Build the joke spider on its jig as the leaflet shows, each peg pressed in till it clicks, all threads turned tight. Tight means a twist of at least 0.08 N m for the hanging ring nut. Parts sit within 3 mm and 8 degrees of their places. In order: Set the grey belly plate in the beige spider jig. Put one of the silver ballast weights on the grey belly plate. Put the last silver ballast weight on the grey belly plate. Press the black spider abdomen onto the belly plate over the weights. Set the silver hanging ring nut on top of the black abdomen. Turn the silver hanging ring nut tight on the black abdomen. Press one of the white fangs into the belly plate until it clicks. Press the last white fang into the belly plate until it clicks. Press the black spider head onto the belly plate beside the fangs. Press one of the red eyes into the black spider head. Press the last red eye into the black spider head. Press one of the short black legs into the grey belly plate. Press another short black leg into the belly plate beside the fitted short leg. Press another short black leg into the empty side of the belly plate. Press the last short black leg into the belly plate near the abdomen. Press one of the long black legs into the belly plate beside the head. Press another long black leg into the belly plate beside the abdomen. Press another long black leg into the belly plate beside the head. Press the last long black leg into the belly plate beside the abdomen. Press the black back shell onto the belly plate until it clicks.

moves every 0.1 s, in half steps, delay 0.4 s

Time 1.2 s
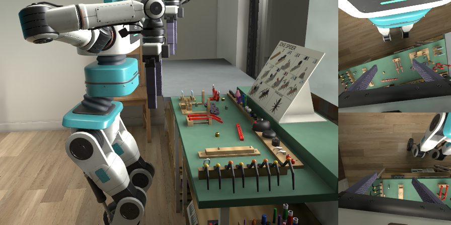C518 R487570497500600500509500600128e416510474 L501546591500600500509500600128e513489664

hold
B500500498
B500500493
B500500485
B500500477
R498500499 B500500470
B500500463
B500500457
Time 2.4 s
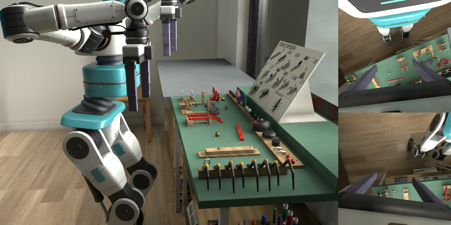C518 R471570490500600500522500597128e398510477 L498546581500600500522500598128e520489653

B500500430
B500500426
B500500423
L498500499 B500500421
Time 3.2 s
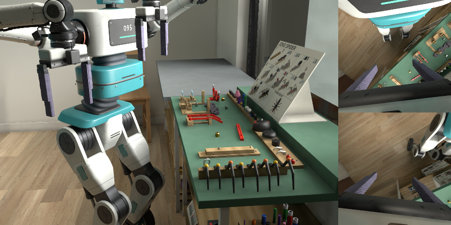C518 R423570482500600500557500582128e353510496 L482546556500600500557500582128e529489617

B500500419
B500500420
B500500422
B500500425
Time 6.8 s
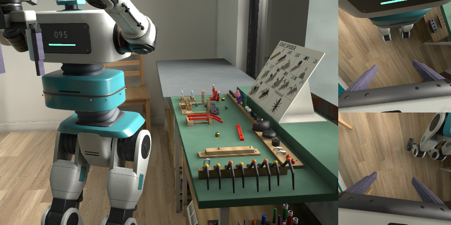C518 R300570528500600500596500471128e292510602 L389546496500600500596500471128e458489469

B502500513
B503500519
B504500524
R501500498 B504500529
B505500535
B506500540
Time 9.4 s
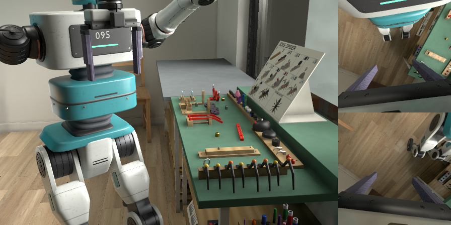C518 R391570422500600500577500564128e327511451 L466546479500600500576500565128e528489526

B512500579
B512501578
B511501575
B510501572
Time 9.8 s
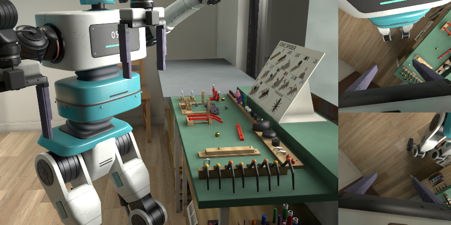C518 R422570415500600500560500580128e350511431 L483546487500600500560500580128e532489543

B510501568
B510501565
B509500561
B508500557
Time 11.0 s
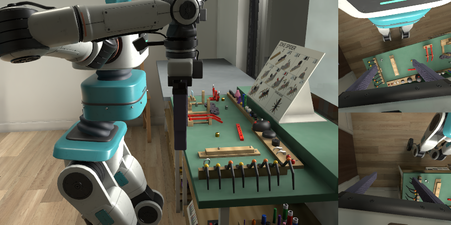C518 R506570428500600500505500600128e436511401 L516546522500600500505500600128e526489596

B501500510
B501500505
R498500499
hold
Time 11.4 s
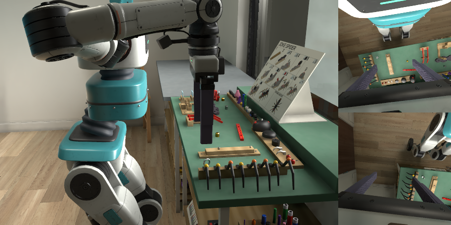C518 R517570434500600500497500600128e449510401 L519546528500600500497500600128e522489603

hold
hold
hold
L502506511500496500500
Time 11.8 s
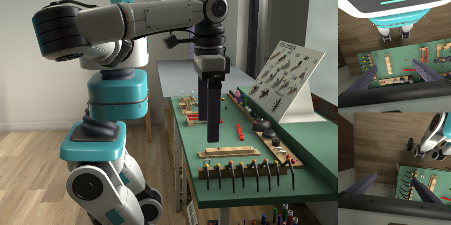C518 R519570435500600500495500600128e452510402 L519546530500600500495500600128e521489604

L506516529500488500474
L515534561500476500500
L523550591500464500460
L526558610500456500460
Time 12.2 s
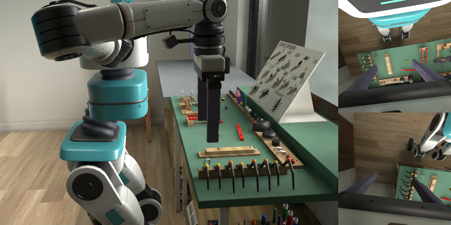C518 R519570435500600500495500600128e452510402 L519546530500600500494500600128e521489604

L527562616500454500460e471534612
L529564617502454501472e460534609
L529562617502454501500
L527562616500454500500
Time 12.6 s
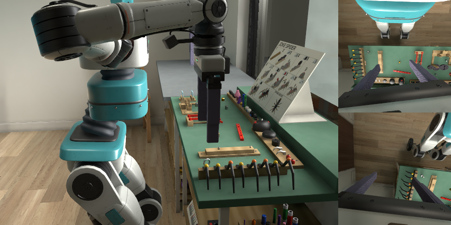C518 R519570435500600500495500600128e452510402 L523555545500600500473500596096e521493617

L527564619501452498500
L527564619503452500500
L529562617502454501500
L529562617502454501500e430532558
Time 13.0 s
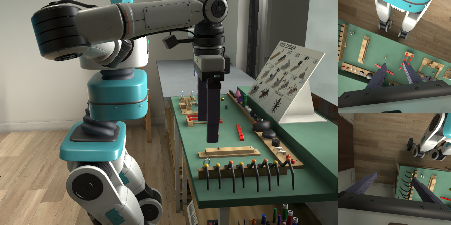C518 R519570435500600500495500600128e452510402 L529569571500600499441500581060e513502641

L529564617503454500500
L528562614501454498500
L527564616501454498500
L527564619503454500500
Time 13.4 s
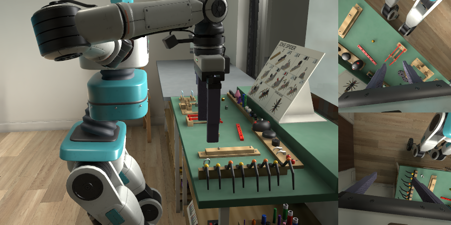C518 R519570435500600500495500600128e452510402 L535583597499600499417500555060e498513660

L528562614503454500500
L526560603501458498500
L522558585501466498500
L514548552501480498500
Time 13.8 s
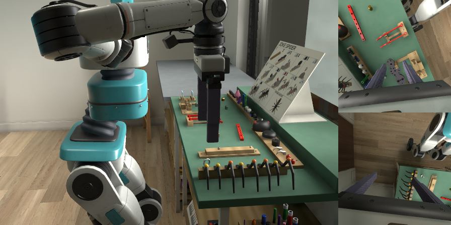C518 R519570435500600500495500600128e452510402 L541597622500600499403500522060e484520669

L506534522501492498500
L502522504
L501518498e508498499
L501512498500500500500
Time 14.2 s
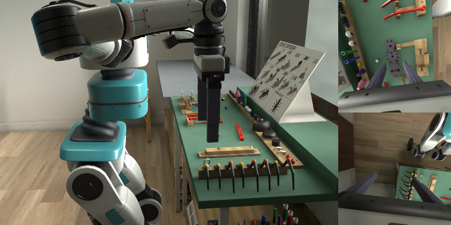C518 R519570435500600500495500600128e452510402 L546610643499600500400499494060e479525671

L501506498
hold
L500502500
hold
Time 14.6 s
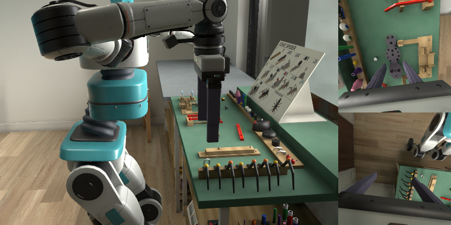C518 R519570435500600500495500600128e452510402 L547616645500600500400500492060e480526671

hold
hold
L501506498
L501516498
L500526500
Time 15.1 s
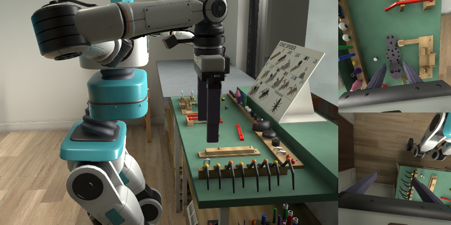C518 R519570435500600500495500600128e452510402 L547616645500600500400500492060e480526671

L500530500
L500520500
L500508500
hold
hold
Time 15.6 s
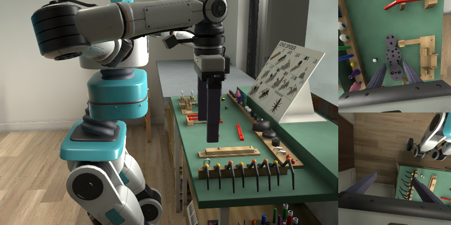C518 R519570435500600500495500600128e452510402 L547619644500600500400500492060e481527670

L500500500500500500460
L500500500500500500460
L500500500500500500460
hold
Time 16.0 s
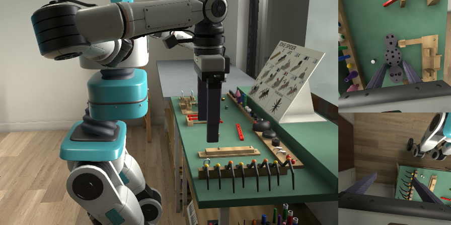C518 R519570435500600500495500600128e452510402 L547622644500600500400500492060e482527670

L500500500500500500460
L500500500500500500490
L502500501500500500490
L502500501500500500490
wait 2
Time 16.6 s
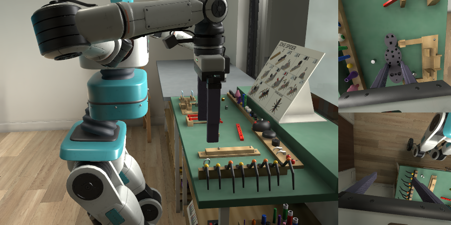C518 R519570435500600500495500600128e452510402 L547622644500600500400500492043e482527670

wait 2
L501498498
L506498499
L511496498
L512492497
L508480499
L504460501
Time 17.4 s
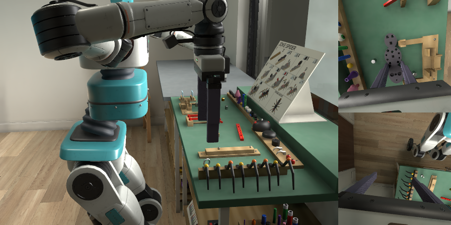C518 R519570435500600500495500600128e452510402 L547622645500600500400500492043e482527670

L500428500
L498408499
L498418499
L499444494500502500500
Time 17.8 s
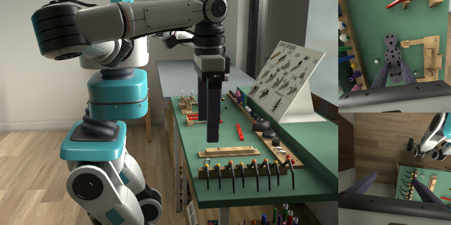C518 R519570435500600500495500600128e452510402 L549620644500600500400500492043e483527669

L502472474500510500500
L502492447500520500500e525490489
L501500410500532500500e540486482
L500500384500542500500
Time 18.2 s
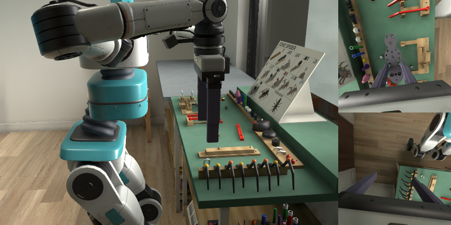C518 R519570435500600500495500600128e452510402 L549603644500600500400500492043e480523671

L499498376500548500500
L498500373499548502500
L500500371497548500500
L500500371497548500500e575492441
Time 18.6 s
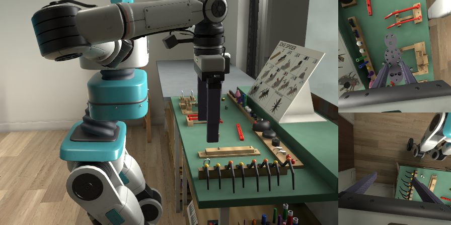C518 R519570435500600500495500600128e452510402 L549600632500600500400500507043e484521669

L498500373498548499500e575488431
L500500374498548499500
L500500374498548499500
L500498374500548500500
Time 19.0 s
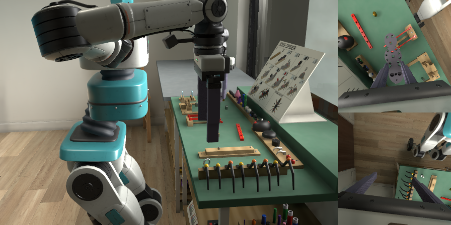C518 R519570435500600500495500600128e452510402 L549600605500600500409500542043e500520660

L501500372500548500500
L501500372497548500500
L498500373497548500500
L500502374498546499500
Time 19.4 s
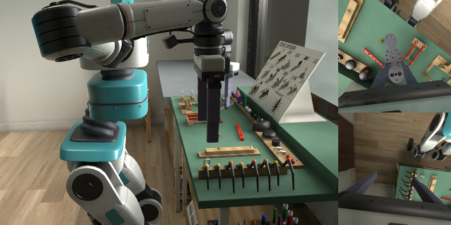C518 R519570435500600500495500600128e452510402 L549600577500600500431500572043e516518643

L499512378498544499500
L499524388498542499500
L501536424498530499500
L502542460498516499500
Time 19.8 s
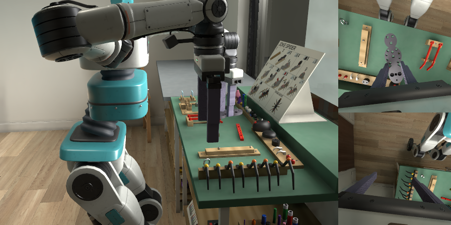C518 R519570435500600500495500600128e452510402 L549600549499600500461500592043e527520619

L503540485
L501534496
L500524500e500506497
L500516500
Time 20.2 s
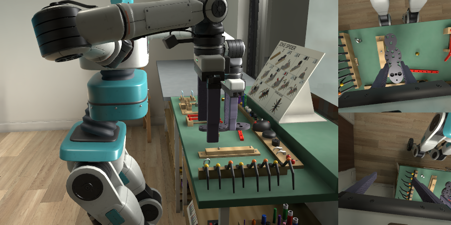C518 R519570435500600500495500600128e452510402 L549605526499600500490499600043e530525597

L502508501
L500504503
hold
L500500500
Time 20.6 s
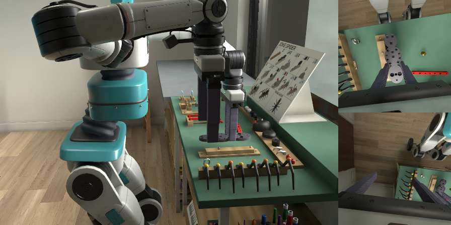C518 R519570435500600500495500600128e452510402 L549612523500600500493500600043e530528595

hold
hold
L499500494
L499500487
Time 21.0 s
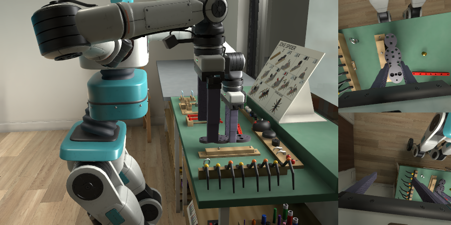C518 R519570435500600500495500600128e452510402 L549613524500600500492500600043e530529595

L502500474500502500500
L505500462
L505500459
L503502465501500498500
L502508480
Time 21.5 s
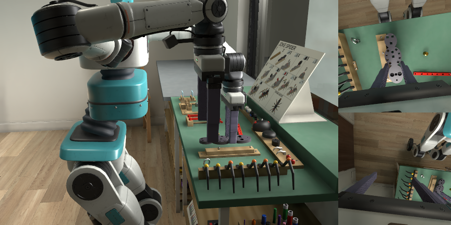C518 R519570435500600500495500600128e452510402 L549614522500600500493500600043e530529593

L500512493
L501514498
L500514500
L500510500
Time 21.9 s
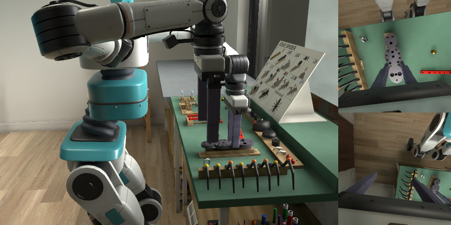C518 R519570435500600500495500600128e452510402 L550614514500600500493500600043e529530585

hold
hold
L500500500
hold
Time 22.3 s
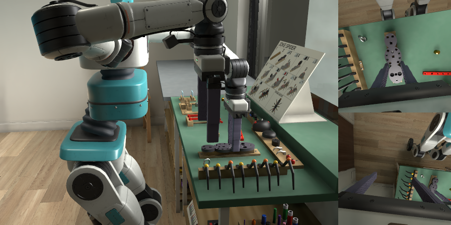C518 R519570435500600500495500600128e452510402 L550617513500600500493500600043e529532583

hold
hold
L500500500500500500512
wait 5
L500496500
L500486500
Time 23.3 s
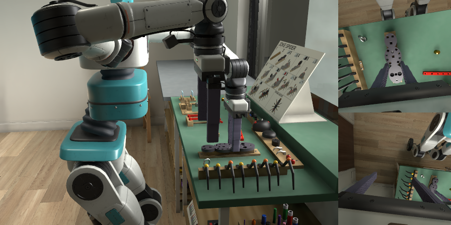C518 R519570435500600500495500600128e452510402 L550617513500600500493500600043e529532583

L500474500
L499462504
L494462518500500500483
L485476548500498500500
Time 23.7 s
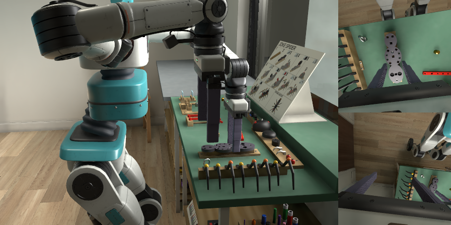C518 R519570435500600500495500600128e452510402 L550616513500600500493500600055e529532583

L474492580500496500474
L470500606
L466502619500496503500
L465502623500494503500
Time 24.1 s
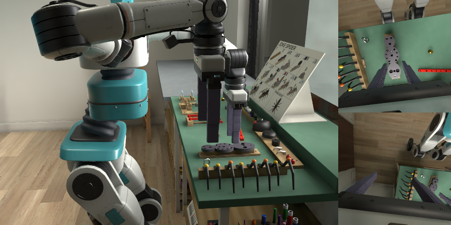C518 R519570435500600500495500600128e452510402 L549609516501600500493500600055e529528586

L467500624
L468500625502496501500
L471502625502496501500
L473502626502496501500e438486609
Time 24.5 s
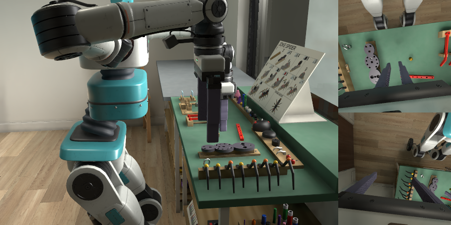C518 R519570435500600500495500600128e452510402 L542608539500600499490501600029e530525609

L476502626502494501500
L480500626
L482502627502496501500
L486500628502496501500
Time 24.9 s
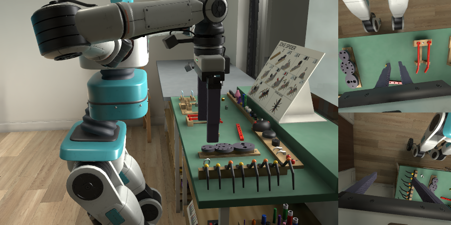C518 R519570435500600500495500600128e452510402 L535608570501600499486501599029e517522641

L490500626502496501500
L490500626502494501500
L493502629502494501500
L496500628502496501500
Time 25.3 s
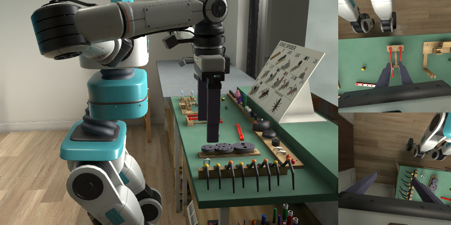C518 R519570435500600500495500600128e452510402 L531608594501600499483501599029e502522658

L499500628503496500500
L500502626503496500500
L500504616502496501500
L500510589502496501500
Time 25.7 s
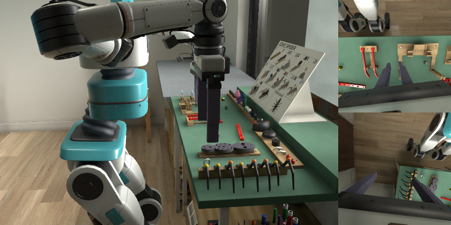C518 R519570435500600500495500600128e452510402 L530608622500600499480501598029e478523671

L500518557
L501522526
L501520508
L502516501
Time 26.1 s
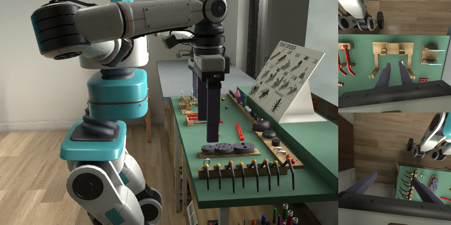C518 R519570435500600500495500600128e452510402 L529609648500600499477501597029e462525675

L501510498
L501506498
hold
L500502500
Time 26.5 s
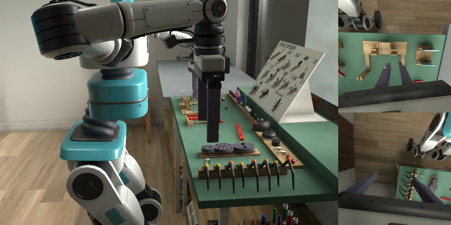C518 R519570435500600500495500600128e452510402 L529613654500600500476500597029e460526675

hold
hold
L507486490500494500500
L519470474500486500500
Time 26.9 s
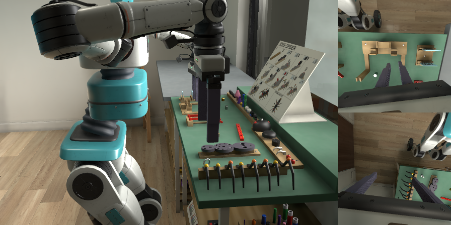C518 R519570435500600500495500600128e452510402 L530615653500600500476500597029e461526675

Re500502500 L542450446500472500500e549482494
L558440426500460500500
L560452427500460500500
L546480440500468500500
L526504467500482500500
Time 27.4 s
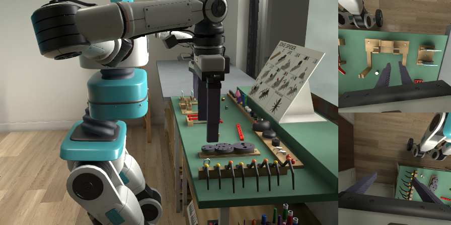C518 R519570435500600500495500600128e452510402 L531612651500600500471500596029e463526675

L511520488
L501530498498498499500
L500538500
L500536500500500500500
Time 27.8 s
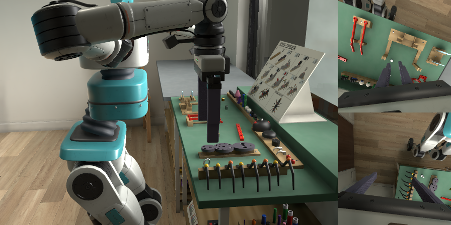C518 R519570435500600500495500600128e452510402 L544602635500600501445500584029e480521671

L500530500
L500522500
L500516500
L500508500
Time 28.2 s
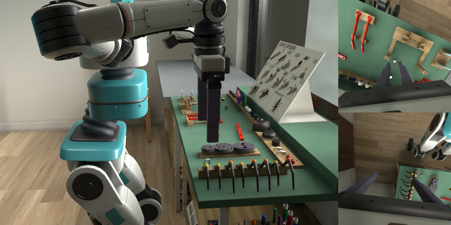C518 R519570435500600500495500600128e452510402 L544609634500600500444500583029e481523670

L500504500
hold
hold
hold
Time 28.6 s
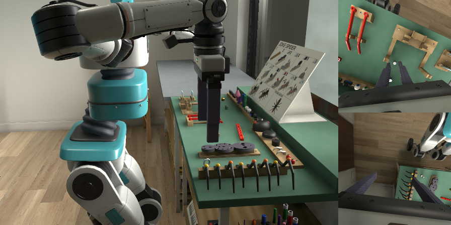C518 R519570435500600500495500600128e452510402 L544614634500600500444500583029e482524670

L500508500
L500516500
L500526500
L500530500
L502520501
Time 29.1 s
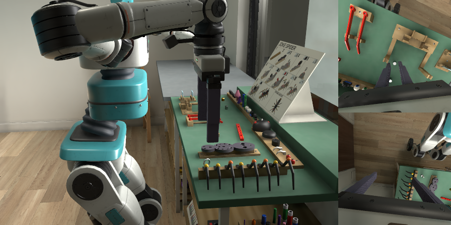C518 R519570435500600500495500600128e452510402 L544614634500600500444500583029e482524670

L499508502
hold
L500500500
hold
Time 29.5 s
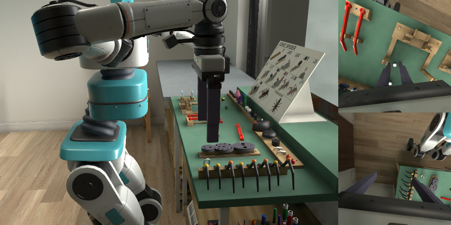C518 R519570435500600500495500600128e452510402 L544619634500600500444500583029e483526669

L500500500500500500472
L500500500
hold
hold
hold
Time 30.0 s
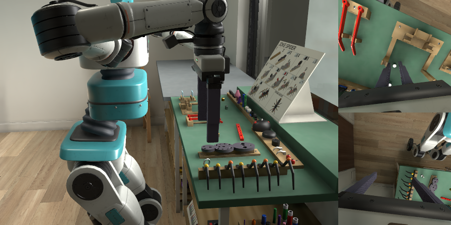C518 R519570435500600500495500600128e452510402 L544620635500600500444500583029e483526669

hold
hold
hold
L500488500
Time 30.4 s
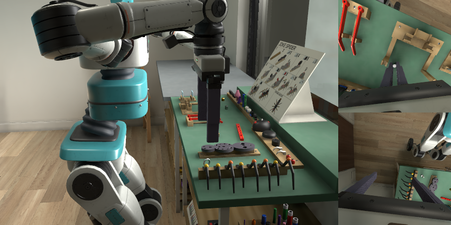C518 R519570435500600500495500600128e452510402 L544620635500600500444500583012e483526669

L500470500
L500438500e488478503
L500416500e484470505
L500422497
L502444494
L513472472499494502500
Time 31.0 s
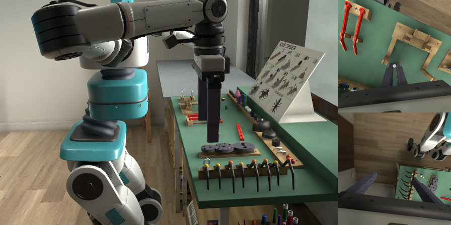C518 R519570435500600500495500600128e452510402 L544617635500600500444500583012e482525670

L524492446500486500500
L537500415500478500500
L546500392500474500500
L549500382500470500500
